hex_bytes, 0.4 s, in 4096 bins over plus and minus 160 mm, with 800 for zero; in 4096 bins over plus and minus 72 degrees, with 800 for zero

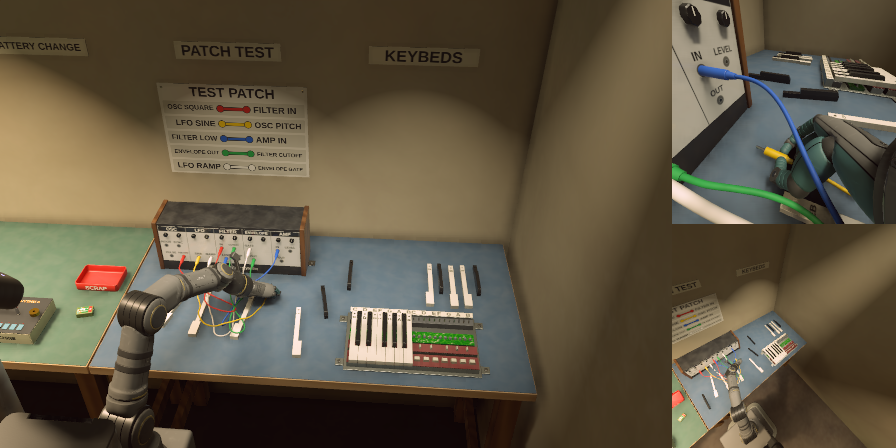R -201 1243 1387, 6 78 62, 97 10 -22, 0, tips 14 30 90, 15 47 92, 5 37 53. Base. Camera 1244, 0 58 81, 100 0 0

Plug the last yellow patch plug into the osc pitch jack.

78383B6647CD7E4800FFF800800800800800800800800800800800800
